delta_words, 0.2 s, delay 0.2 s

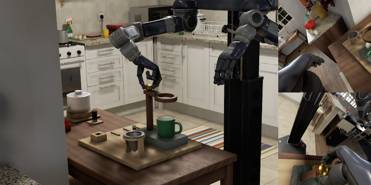R 26 429 1873, 0 100 0, 99 0 15, 23, tips 14 27 124, 24 66 124, 6 65 125, -9 40 61, -21 40 54. L 313 365 1667, 0 100 0, 77 0 63, 96, tips 15 12 123, 21 -106 124, 4 -106 125, -13 -107 122, -28 -104 102. Base. Camera 1525, -1 24 97, 100 3 0

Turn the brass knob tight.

R away 1 cw 35 close 16t502511498i499497500m500497499r500501497l500500498 L away 1 tipaway 0 B500500500
